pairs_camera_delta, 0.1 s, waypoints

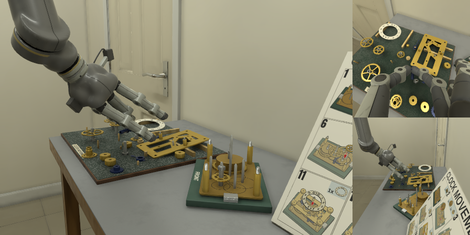R -134 5 745, 42 56 71, 80 14 -58, 0, tips 0 -12 175, 30 112 167, 0 9 177, -30 112 167. Base. Camera 267, 1 -97 -22

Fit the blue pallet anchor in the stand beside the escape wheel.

position x=+1 y=-9 z=-3 rotation rx=-0.2 ry=+0.4 rz=+0.0 thumb thumb_x=+0 thumb_y=+7 thumb_z=-3 index index_x=+0 index_y=-8 index_z=+5 middle middle_x=+0 middle_y=-10 middle_z=-4 ring ring_x=+0 ring_y=-8 ring_z=+5 | base forward=+0 left=+0 turn_left=+0.0
